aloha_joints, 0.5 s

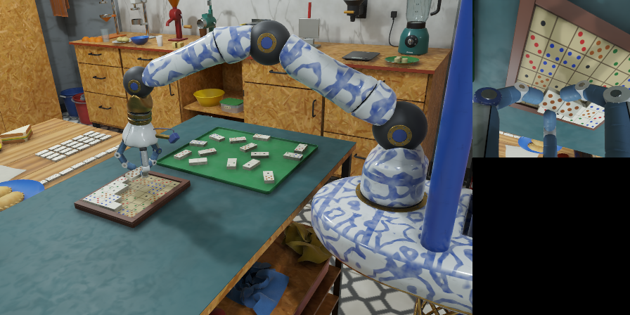R joints -14 52 13 60 -14 60 -58, 662 214 57, 15 2 -99, 8 100 3, 27, tips 0 -20 131, 20 9 132, -20 9 132. Torso joints 512. Base. Camera -109 892 546, 51 -75 -42, -84 -54 -5
[-0.241, 0.913, 0.226, 1.048, -0.243, 1.054, -1.014, 0.19, 0.000, -0.020, 0.131, 0.020, 0.009, 0.132, -0.020, 0.009, 0.132, 0.512, 0.000, 0.000, 0.000]

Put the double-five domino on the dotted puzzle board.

[-0.296, 0.987, 0.245, 0.954, -0.282, 1.065, -1.093, 0.09, 0.000, -0.020, 0.131, 0.015, 0.008, 0.130, -0.015, 0.008, 0.130, 0.512, 0.000, 0.000, 0.000]
